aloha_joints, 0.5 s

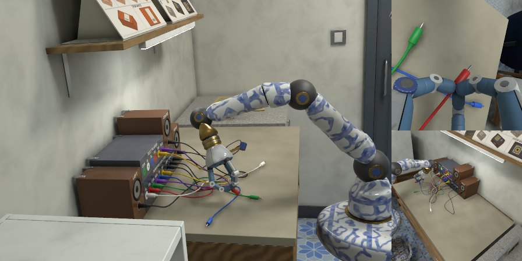R joints -16 35 -1 72 25 95 -74, 471 221 63, -45 30 -84, 13 95 27, 3, tips 0 -11 132, 7 3 129, -7 7 133. Torso joints 380. Base. Camera 76 1474 687, 35 -89 -30, -93 -34 -8
[-0.283, 0.615, -0.021, 1.253, 0.435, 1.666, -1.289, 0.02, 0.000, -0.011, 0.132, 0.007, 0.003, 0.129, -0.007, 0.007, 0.133, 0.380, 0.000, 0.000, 0.000]

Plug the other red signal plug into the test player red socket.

[-0.248, 0.625, -0.039, 1.176, 0.482, 1.708, -1.189, 0.00, 0.000, -0.007, 0.130, 0.006, 0.004, 0.128, -0.001, 0.001, 0.128, 0.380, 0.000, 0.000, 0.000]
